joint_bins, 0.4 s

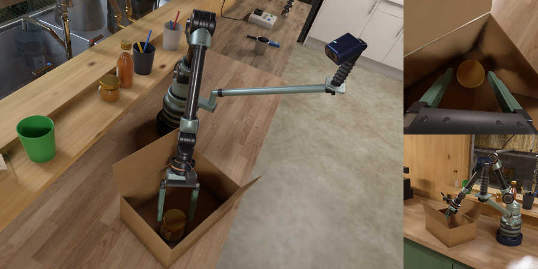R joints -25 22 128 -2 173, 412 191 991, 48 22 -85, 51 -86 6, 80. Camera 857 298 1762, -71 -16 -69, -39 90 20

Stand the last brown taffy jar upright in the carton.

140 69 129 191 124 255
